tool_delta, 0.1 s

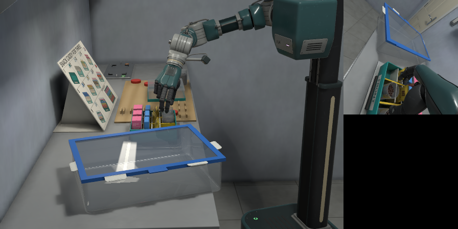R -21 528 1605, -17 98 6, -30 0 -95, 62, tips 15 8 125, 24 86 125, 6 85 125, -10 40 66, -22 39 60. Base. Camera 644, -1 33 94, 100 2 0

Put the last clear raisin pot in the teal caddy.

R487456484501502510501t500499500i499500500m500500500r500500499l500500500 B500500500
